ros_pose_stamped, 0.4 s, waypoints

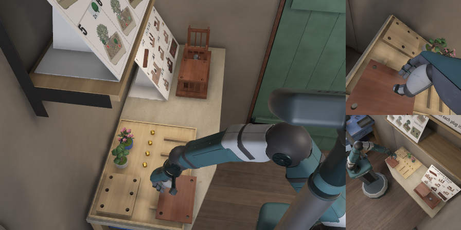R 115 520 946, -1 -30 -95, 9 95 -30, 27, tips 15 25 124, 21 67 125, 4 67 125. Base. Camera -368 323 2010, 60 21 -77, 34 -94 0
pose: {position: {x: 0.1150, y: 0.5205, z: 0.9458}, orientation: {x: 0.046, y: 0.987, z: -0.154, w: 0.000}}
gripper: {position: 0.0274}
thumb: {thumb_x: 0.0155, thumb_y: 0.0249, thumb_z: 0.1243}
index: {index_x: 0.0211, index_y: 0.0674, index_z: 0.1252}
middle: {middle_x: 0.0045, middle_y: 0.0672, middle_z: 0.1251}
base: {forward: 0.0000, left: 0.0000, turn_left: 0.000}

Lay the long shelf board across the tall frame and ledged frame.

pose: {position: {x: 0.1199, y: 0.5060, z: 0.9512}, orientation: {x: 0.240, y: 0.954, z: -0.153, w: -0.097}}
gripper: {position: 0.0258}
thumb: {thumb_x: 0.0155, thumb_y: 0.0263, thumb_z: 0.1240}
index: {index_x: 0.0211, index_y: 0.0672, index_z: 0.1251}
middle: {middle_x: 0.0045, middle_y: 0.0668, middle_z: 0.1250}
